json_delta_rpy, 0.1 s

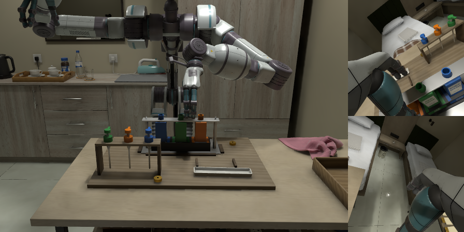R 532 -511 521, 0 1 -100, 91 -42 0, 119, tips 21 -14 152, 30 130 154, 6 130 155. L 645 86 187, 3 0 -100, -100 0 -3, 103, tips 22 1 154, 34 -121 155, 9 -123 154. Base. Camera 1794 46 535, -95 -2 -31, -2 100 0

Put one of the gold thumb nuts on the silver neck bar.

{"left": {"position": {"x": -5.1, "y": 25.9, "z": 4.7}, "rotation": {"roll": 0.0, "pitch": 0.5, "yaw": 0.0}, "grip": 0.73, "thumb": {"thumb_x": 0.1, "thumb_y": -3.2, "thumb_z": 0.2}, "index": {"index_x": 0.0, "index_y": 3.6, "index_z": 0.0}, "middle": {"middle_x": 0.0, "middle_y": 3.8, "middle_z": 0.1}}}
